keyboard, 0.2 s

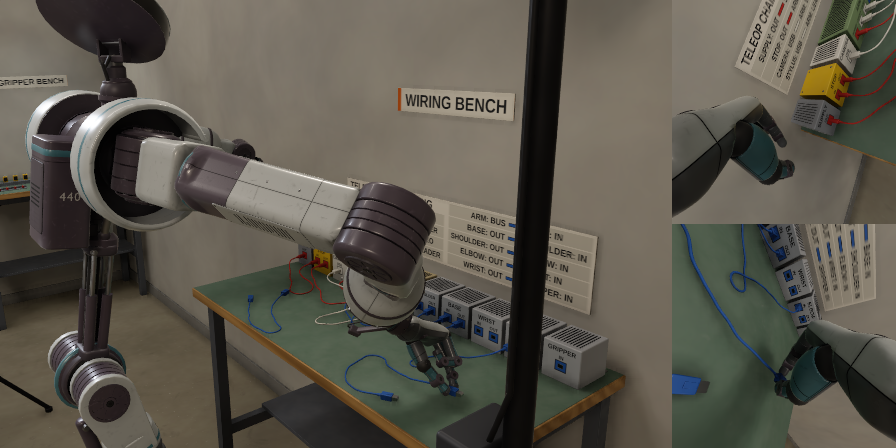R 230 685 1181, 40 82 -42, 74 -2 68, 2, tips 21 41 153, 24 71 155, 9 55 79. L -217 537 2162, -2 92 38, -100 0 -5, 14, tips 21 -34 153, 23 -83 155, 9 -54 93. Base. Camera 739, 0 27 96, 100 2 0

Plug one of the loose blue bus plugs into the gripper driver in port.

R> d11 r8 w3 q3 x2
